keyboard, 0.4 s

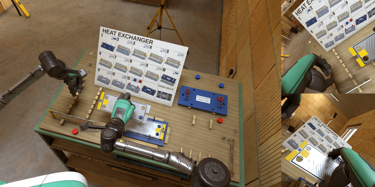R -43 747 470, 15 83 54, 23 -56 80, 68, tips 15 6 124, 23 90 125, 6 87 125, -10 41 60, -21 41 54. L -246 715 524, -6 97 -25, -24 -26 -93, 10, tips 15 -34 124, 24 -60 125, 6 -59 125, -10 -41 62, -21 -40 57. Base. Camera 907, 3 81 59, 100 -4 0

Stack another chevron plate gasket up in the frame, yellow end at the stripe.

R> d59 f29 s23 k27 q1 j7 x15 L> a53 f45 s45 i13 l2 ring 0 0 2
